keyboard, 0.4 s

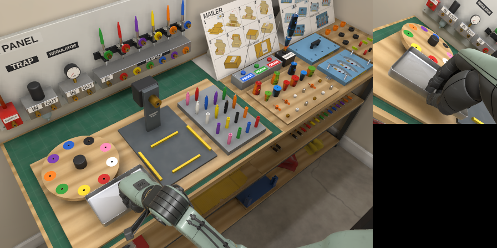R -131 846 440, -9 99 11, -59 -14 79, 0, tips 20 49 148, 31 64 150, 7 64 150, -13 50 70. Base. Camera 1732, 2 74 67, 100 -3 0

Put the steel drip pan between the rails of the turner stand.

> d60 r1 w75 i1 e2 j1 middle -1 -1 -1 ring -1 2 -2
